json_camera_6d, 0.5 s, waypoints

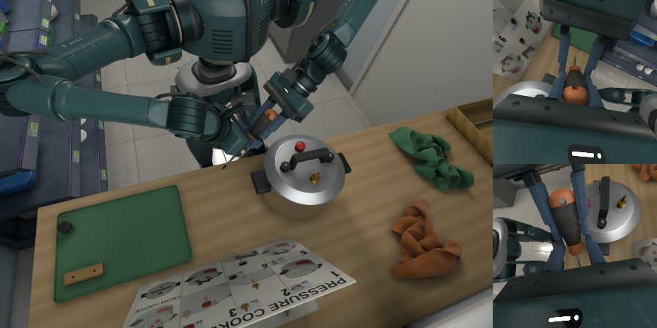R 12 -66 605, 55 7 83, 52 75 -40, 39. L 33 -86 596, -62 65 43, -51 -76 41, 33. Base. Camera 1552, 7 -51 -86
{"right": {"position": [0.012, -0.066, 0.605], "rotation": [0.655, -0.654, -0.378, 0.520, 0.754, -0.402], "gripper": 0.039}, "left": {"position": [0.033, -0.086, 0.596], "rotation": [-0.592, -0.036, -0.805, -0.510, -0.757, 0.409], "gripper": 0.033}, "base": [0.000, 0.000, 0.000]}

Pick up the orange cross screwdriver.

{"right": {"position": [-0.036, -0.066, 0.552], "rotation": [0.657, -0.652, -0.378, 0.519, 0.755, -0.402], "gripper": 0.039}, "left": {"position": [0.033, -0.086, 0.596], "rotation": [-0.591, -0.037, -0.806, -0.510, -0.757, 0.409], "gripper": 0.000}, "base": [0.000, 0.000, 0.000]}
